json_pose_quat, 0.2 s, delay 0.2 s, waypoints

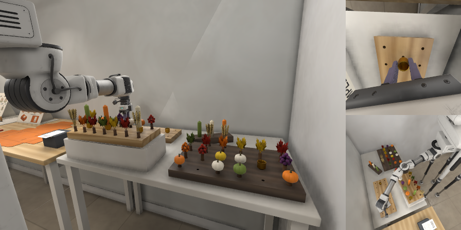R 782 433 81, -1 -1 -100, 85 52 -1, 27. Base. Camera 117 -538 382, 74 63 -23, 64 -77 -5
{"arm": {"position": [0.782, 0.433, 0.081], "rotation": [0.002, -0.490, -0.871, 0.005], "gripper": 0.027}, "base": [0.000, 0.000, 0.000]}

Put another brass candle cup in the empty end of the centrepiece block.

{"arm": {"position": [0.781, 0.433, 0.070], "gripper": 0.022}, "base": [0.000, 0.001, 0.000]}
